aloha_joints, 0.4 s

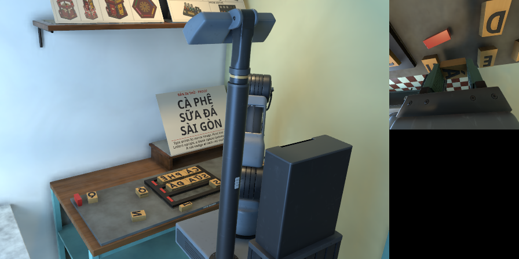R joints 42 25 116 0 39 -46, 363 -272 78, 0 -1 -100, 8 -100 1, 49. Torso joints 489. Base. Camera -711 695 790, 79 -50 -35, -52 -85 4
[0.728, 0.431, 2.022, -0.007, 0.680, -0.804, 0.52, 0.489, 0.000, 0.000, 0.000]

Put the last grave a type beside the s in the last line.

[0.563, 0.314, 2.178, 0.020, 0.628, -1.263, 0.43, 0.489, 0.000, 0.000, 0.000]
